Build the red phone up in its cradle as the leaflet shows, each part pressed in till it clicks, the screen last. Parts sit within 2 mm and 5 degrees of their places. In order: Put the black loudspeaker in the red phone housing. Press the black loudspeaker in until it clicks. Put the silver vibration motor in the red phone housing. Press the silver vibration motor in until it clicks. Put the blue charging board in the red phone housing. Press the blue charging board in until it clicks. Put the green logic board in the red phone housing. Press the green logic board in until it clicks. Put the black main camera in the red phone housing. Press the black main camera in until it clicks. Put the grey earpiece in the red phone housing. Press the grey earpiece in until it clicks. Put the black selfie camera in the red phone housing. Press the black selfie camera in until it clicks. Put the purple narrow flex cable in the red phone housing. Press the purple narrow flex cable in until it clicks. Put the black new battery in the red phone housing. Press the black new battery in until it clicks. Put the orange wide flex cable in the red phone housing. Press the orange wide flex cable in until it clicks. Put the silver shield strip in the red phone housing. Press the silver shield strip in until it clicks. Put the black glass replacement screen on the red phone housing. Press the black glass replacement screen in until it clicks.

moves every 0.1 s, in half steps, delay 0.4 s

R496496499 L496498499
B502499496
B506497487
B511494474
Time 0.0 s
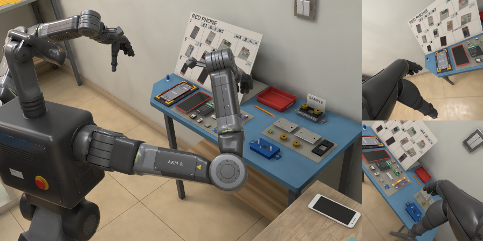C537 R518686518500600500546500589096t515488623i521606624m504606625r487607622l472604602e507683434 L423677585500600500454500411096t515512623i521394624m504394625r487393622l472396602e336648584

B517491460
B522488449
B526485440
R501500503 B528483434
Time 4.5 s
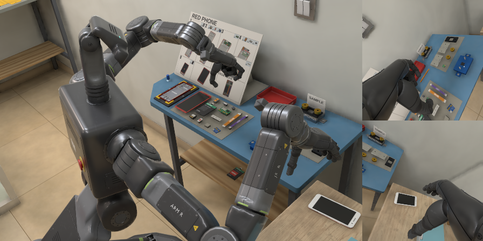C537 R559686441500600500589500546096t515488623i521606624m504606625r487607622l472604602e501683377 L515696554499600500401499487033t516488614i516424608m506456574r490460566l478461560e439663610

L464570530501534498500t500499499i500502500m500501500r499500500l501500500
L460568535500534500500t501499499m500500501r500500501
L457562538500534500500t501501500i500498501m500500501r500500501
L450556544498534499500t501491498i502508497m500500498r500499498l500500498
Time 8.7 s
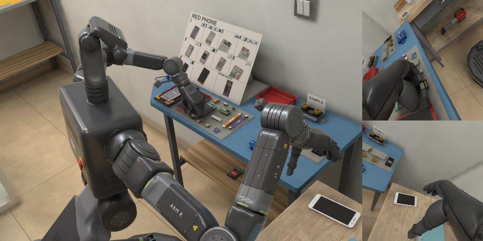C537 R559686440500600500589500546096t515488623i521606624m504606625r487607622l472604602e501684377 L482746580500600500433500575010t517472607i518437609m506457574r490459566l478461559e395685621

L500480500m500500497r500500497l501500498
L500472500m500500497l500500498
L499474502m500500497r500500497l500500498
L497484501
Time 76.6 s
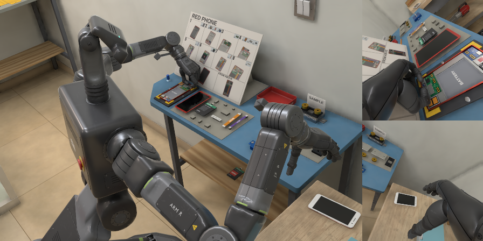C537 R559686441500600500589500546096t515488623i521606624m504606625r487607622l472604602e501683377 L480746637505600495434507575007t518469606i519438608m507457568r490459560l478459554e400692619

L522480468t497514508i499488508m500500503l500500502e503488503
L523490466i499494508r500500502e506494502
L518496474t498506505
L509506486t500502502r500501501
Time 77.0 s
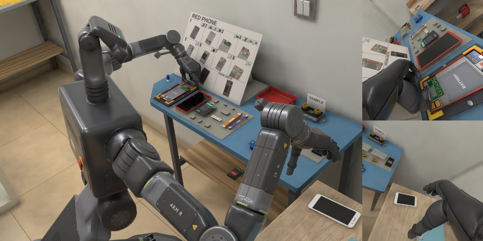C537 R559686441500600500589500546096t515488623i521606624m504606625r487607622l472604602e501683377 L482743635505600494434508575026t517481608i516422608m507457572r490458563l478459556e400691620

L502514494r500501501l501501501
L496524501t501500500
L494532500r500501501
L494532500r500500501l500501501
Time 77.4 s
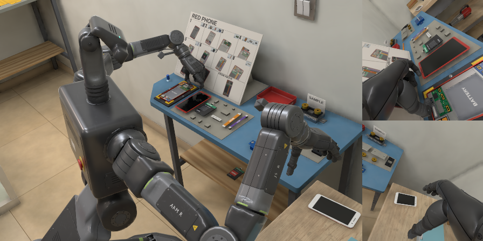C537 R559686441500600500589500546096t515488623i521606624m504606625r487607622l472604602e501683377 L486742630505600494434508575039t514491615i515416616m507457574r490459565l478459558e401690620

hold
Lt502503502
Lt503504503
hold
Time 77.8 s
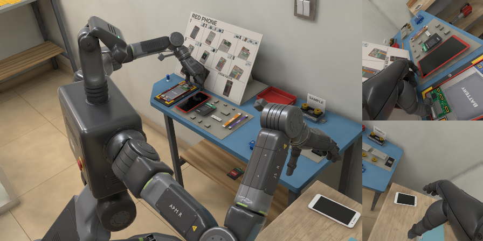C537 R559686440500600500589500546096t515488623i521606624m504606625r487607622l472604602e501683377 L485744630506600496433507574037t513488614i515416616m507457574r490460566l479460559e401691619

L497514497t503495494i501505492
L499492496t503489493i501511491
L516476478496500501500t504488494i502511493
L541464451500500500500t501491497i501510498
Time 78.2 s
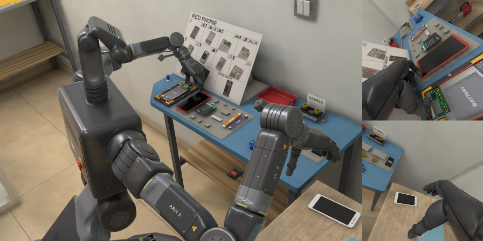C537 R559686440500600500589500546096t515488623i521606624m504606625r487607622l472604602e501683377 L485744630505600496433506574038t514489613i515416616m507457574r490460566l478461559e401691620

L559474424502500501500t501490499i501510500e537496498
L570488411502500501500i501510500e546498495
L575494410502500501500i501505500
L575498410502500501500t501496500i501504500
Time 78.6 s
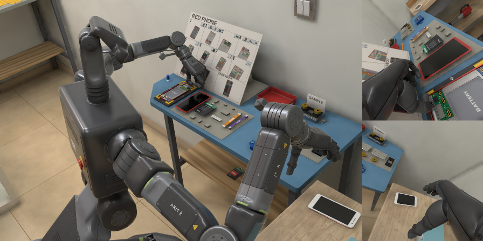C537 R559686441500600500589500546096t515488623i521606624m504606625r487607622l472604602e501683377 L489741626504600495434506575020t517478607i517428608m507457574r490460566l478461559e403691620

L577498411502500501500t500500498i501506497m500500499r500500499
L575498410502500501500t500504500i500501500m500500501r500500499
L575496410502498501500t500499500r499500500e575500476
L575498408502498501500t501493498i501506498m500500499r500500499l501500499e578498473
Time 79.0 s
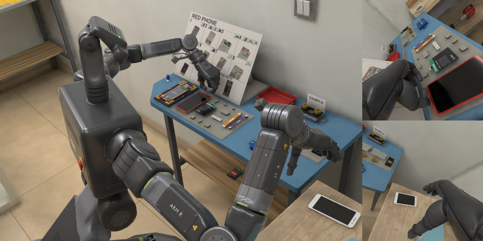C537 R559686440500600500589500546096t515488623i521606624m504606625r487607622l472604602e501683377 L504740608503600497434504575008t517470606i518437608m507457574r490460566l478461559e413691618

L572500411502500501500t500499500i500499500m500499500r500500501l501500500e578498466
L569504414502500501500t500498499i500501499r501500500
L561504424502500501500t500502502i499496502r500500501l500500501
L549510439502500501500t500500501
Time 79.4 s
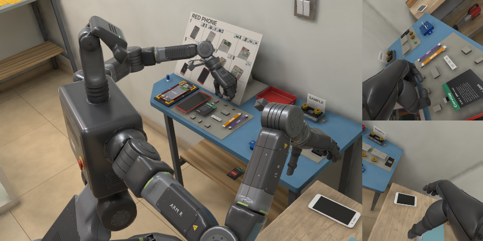C537 R559686440500600500589500546096t515488623i521606624m504606625r487607622l472604602e501683377 L520739590502600498433503574005t518468606i518440607m507457574r490460566l478461559e428692614

L531508460502500501500
L512504483
L501500498
hold
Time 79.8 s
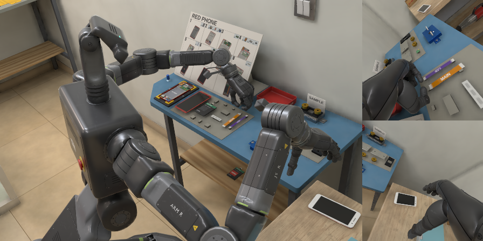C537 R560686440500600500589500546096t515488623i521606624m504606625r487607622l472604602e501683377 L533741575500600499433501575005t518468606i518439608m507456574r490460566l479461560e442693606

hold
hold
hold
hold
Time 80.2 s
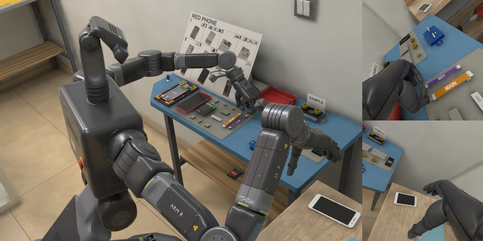C537 R559686440500600500589500546096t515488623i521606624m504606625r487607622l472604602e501683377 L535742573500600500433500575005t518468606i518439608m507456574r490460566l479461560e445693604

hold
L497498503
hold
L497498501
hold
L498500499
L500510500496498505500
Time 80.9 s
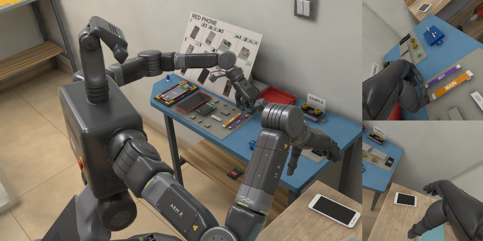C537 R559686440500600500589500546096t515488623i521606624m504606625r487607622l472604602e501683377 L535742573500600500433500574005t518468606i518439608m507456574r490460566l479461560e444693604

L502520501492498510500
L501522498493500508500
L498518499
L497510501
L497504501
L498502499
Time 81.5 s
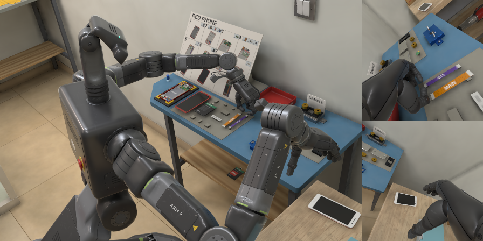C537 R559686440500600500589500546096t515488623i521606624m504606625r487607622l472604602e501683377 L535744573497600497433500574005t518468606i518439608m507456574r490460566l479461560e446694603

L498500499
hold
Lt500497500i501503500
Lt500495500i501505500
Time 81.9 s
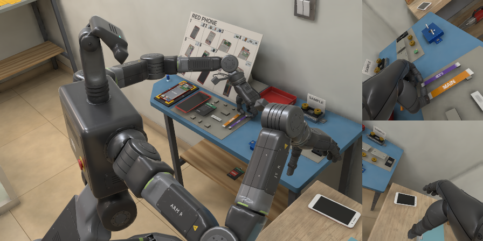C537 R559686440500600500589500546096t515488623i521606624m504606625r487607622l472604602e501683377 L535747573495600496433500574005t518468606i518439608m507456574r490460566l479461560e447696602

hold
Li500505500
Li500505500
Lt500503499i500501499
Lt500500498i500502498m500501498r500500498l500500498
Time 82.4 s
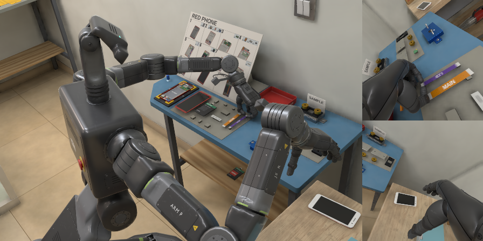C537 R560686440500600500589500546096t515488623i521606624m504606625r487607622l472604602e501683377 L535747573495600496433500574002t518465606i519441608m507456574r490460566l479461560e447696602

Lm500500497r500500497l501500497
Lt500497499i500503499m500500497
L497490501m500500497r500500497l501499497
L497482501m500500497r500500497
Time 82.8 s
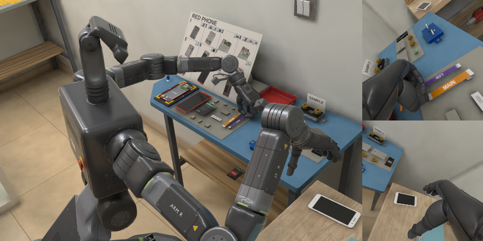C537 R560686440500600500589500546096t515488623i521606624m504606625r487607622l472604602e501683377 L535747573495600496433500574000t518465606i519445608m507456574r490460566l479461560e447696602

L498464499505500493500m500500497l500499498
L496454499508500488500i501503498m500500497r500499498l500499498e487472519
L496462499508500490500m500500497r500499498e490476516
L496484501
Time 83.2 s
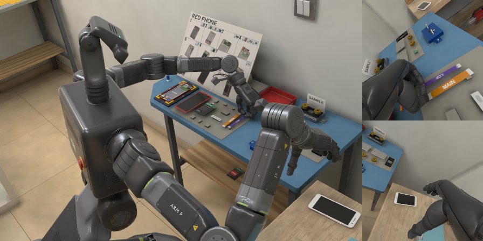C537 R559686440500600500589500546096t515488623i521606624m504606625r487607622l472604602e501683377 L535746573495600496433500574000t518465606i519445608m507456570r490460563l479461556e447695602

hold
hold
hold
L484492515
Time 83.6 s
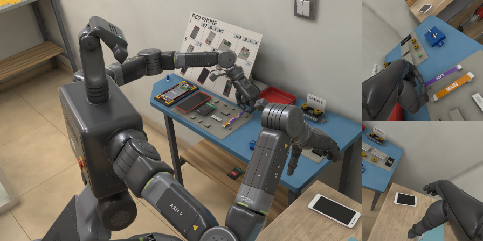C537 R559686440500600500589500546096t515488623i521606624m504606625r487607622l472604602e501683377 L535740573501600500433500574000t518465606i519446608m507456567r490459560l479459554e445691605

L468488531498500499500
L448486551496500499500
L434488566496500499500
L424490577496500499500
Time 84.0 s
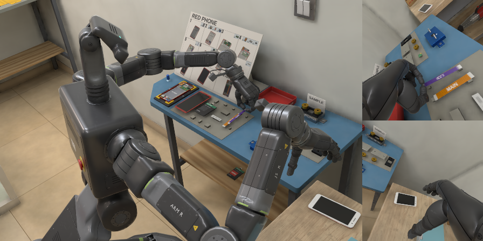C537 R560686440500600500589500546096t515488623i521606624m504606625r487607622l472604602e501683377 L535740573501600500433500574000t518465606i519446608m507456566r490459560l479459554e444691605

L416496580496500499500e416496540
L415498582e413492535
L415500584498500499500e416492527
L415498584496500499500e418494522
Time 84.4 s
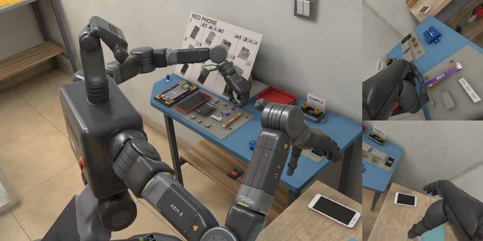C537 R559686440500600500589500546096t515488623i521606624m504606625r487607622l472604602e501683377 L524737583502600499433502574000t518465606i519446607m507456566r490459560l479459554e431692613

L415500584e422494517
L415500584498500499500e426492512
L416498585499500497500e431490509
L415498584497502497500e436488507
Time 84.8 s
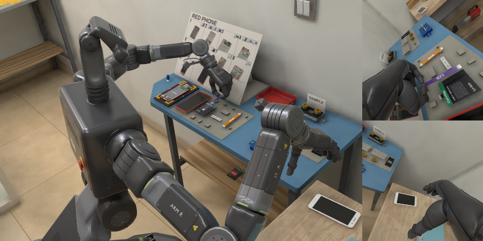C537 R559686440500600500589500546096t515488623i521606624m504606625r487607622l472604602e501683377 L510737598503600497433504574000t518465606i519446607m507456566r490459560l479459554e417691617

L418504581
L431516567498500499500
L448532549498500499500
L468538529496500499500
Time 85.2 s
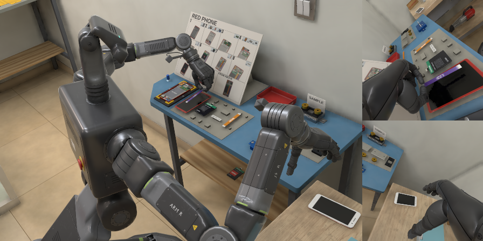C537 R559686441500600500589500546096t515488623i521606624m504606625r487607622l472604602e501683377 L493737614504600496433506574000t518465606i519446607m507456566r490459560l479459554e402689620

L486532514
L497520503
hold
hold
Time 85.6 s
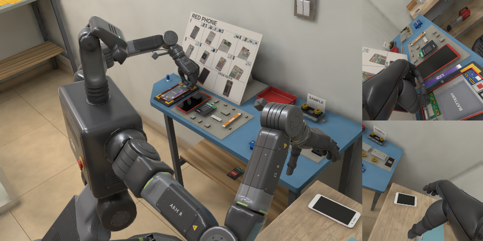C537 R559686441500600500589500546096t515488623i521606624m504606625r487607622l472604602e501684377 L478741627506600494433509574000t518465606i519446607m507456566r490459560l479459554e393688620

hold
hold
hold
L501496498
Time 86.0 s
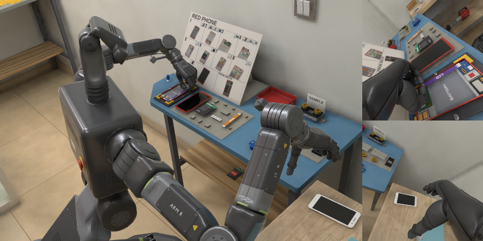C537 R559686441500600500589500546096t515488623i521606624m504606625r487607622l472604602e501684377 L477746629506600492433510574000t518465606i519446607m507456566r490459560l479459554e392690620

hold
hold
hold
L498502499501498498500
L498506499t501497499i500502500
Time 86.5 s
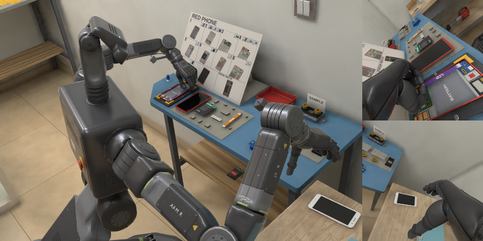C537 R559686441500600500589500546096t515488623i521606624m504606625r487607622l472604602e501684377 L477745629506600493433510574000t518465606i519446607m507456566r490459560l479459554e393690620

L497504501t500499500i500501500
Lt500501500i500499500
Lt500502500i500498500
Lt500503500i500497500
Lt500503500i500497500
